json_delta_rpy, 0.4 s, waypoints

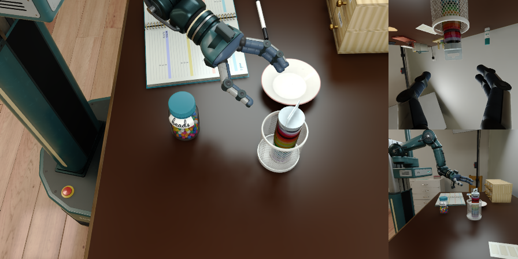R 562 -143 202, 84 -44 -33, 47 88 2, 80, tips 0 -48 122, 10 47 123, -10 47 123. Camera 569 -546 724, -17 48 -86, 97 23 -6

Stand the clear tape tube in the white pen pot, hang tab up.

{"done": true}
